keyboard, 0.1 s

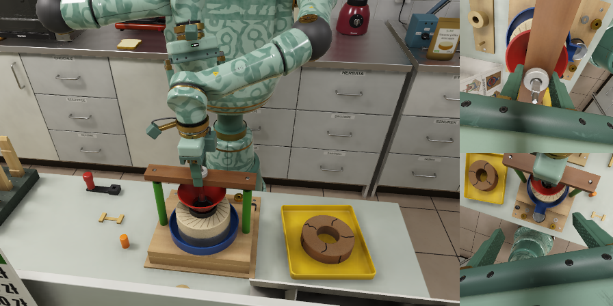R -72 407 756, 15 93 -35, -92 0 -39, 110. L -70 547 616, 6 100 -2, 13 2 99, 40. Base. Camera 790, 0 62 79, 100 0 0

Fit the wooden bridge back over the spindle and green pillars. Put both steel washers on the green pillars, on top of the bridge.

L> x40
